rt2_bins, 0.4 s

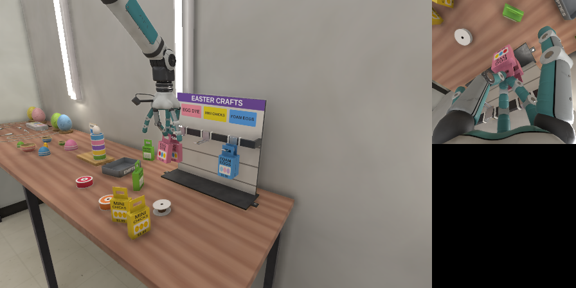R 639 177 230, 3 0 -100, 99 12 3, 0, tips 0 -6 146, 89 -29 145, 7 7 147, -5 6 149, -92 -29 144. Base. Camera 176 -453 422, 73 61 -29, 65 -76 4

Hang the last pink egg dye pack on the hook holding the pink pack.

0 130 129 128 128 129 129 255 128 128 128 128 128 128 129 128 129 129 128 127 128 128 128 128 128 128
